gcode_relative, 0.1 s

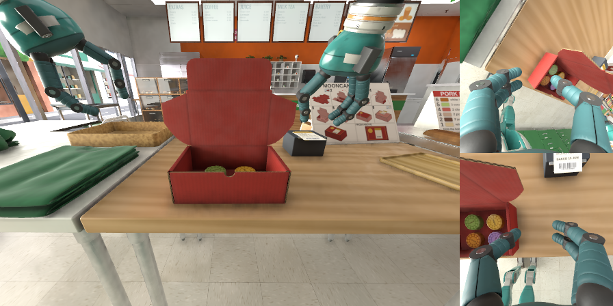R 540 -198 178, 40 1 -91, 0 -100 -1, 51, tips 0 -34 146, 12 33 147, -12 34 146. L 525 248 212, 27 -36 -89, 53 -72 45, 46, tips 0 32 146, 12 -31 146, -12 -31 147. Base. Head 0 22. Camera 201 0 228, 93 0 -38, 0 -100 0

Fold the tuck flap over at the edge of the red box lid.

T1 G91 G1 X0.2 Y-0.4 Z0.2 A0.0 B0.0 C0.0 S47.1
T1 M100 (thumb) 0.0 1.1 -0.4
T2 G91 G1 X9.5 Y-11.2 Z10.3 A-5.2 B2.1 C4.1 S46.6
